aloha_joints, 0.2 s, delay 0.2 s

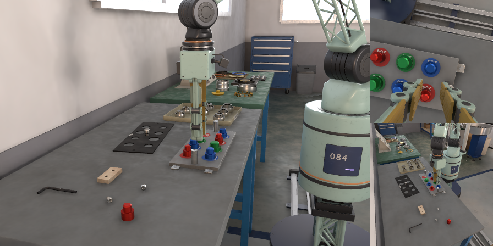R joints 45 29 117 -1 34 41, 488 -456 904, -2 0 -100, 100 9 -2, 38. Torso joints 37. Base. Camera 1432 -188 1218, -91 -30 -29, -31 95 -1
[0.777, 0.510, 2.050, -0.021, 0.599, 0.723, 0.22, 0.037, 0.000, 0.000, 0.000]

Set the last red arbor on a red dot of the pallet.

[0.702, 0.602, 1.860, 0.000, 0.681, 0.780, 0.22, 0.037, 0.000, 0.000, 0.000]
